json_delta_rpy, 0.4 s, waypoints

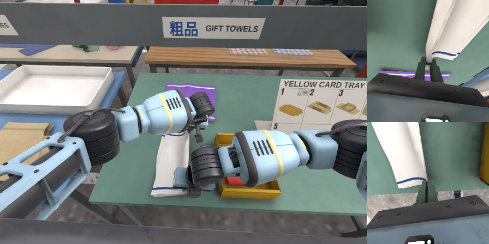R 345 5 842, 11 22 -97, 2 -98 -22, 3. L 592 11 844, 29 21 -93, -3 98 21, 13. Base. Camera 143 4 1395, 66 3 -75, 5 -100 0

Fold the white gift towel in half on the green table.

{"right": {"position": {"x": -0.7, "y": -9.5, "z": -9.6}, "rotation": {"roll": 1.6, "pitch": 0.1, "yaw": 0.0}, "grip": 0.05}, "left": {"position": {"x": 0.0, "y": -10.2, "z": -8.4}, "rotation": {"roll": 1.7, "pitch": -0.3, "yaw": 0.0}, "grip": 0.06}, "base": {"forward": -0.2, "left": 0.0, "turn_left": 0.0}}
